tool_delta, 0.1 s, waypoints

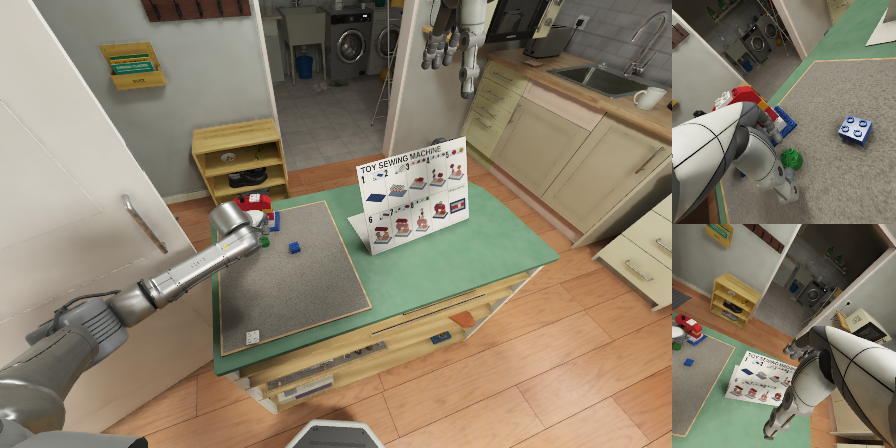R 168 145 442, 0 100 0, -11 0 99, 104, tips 9 -10 133, 25 112 135, 6 113 135, -11 113 131. L -245 694 563, 0 100 0, -8 0 -100, 26, tips 15 -21 122, 17 -80 123, 7 -47 80, -11 -44 71. Base. Camera 736, 0 74 67, 100 0 0

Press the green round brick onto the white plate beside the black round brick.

R500501500501500501500m500500500 L500500500500500500501t500500500i501499500m500500500r500500500 B500500500
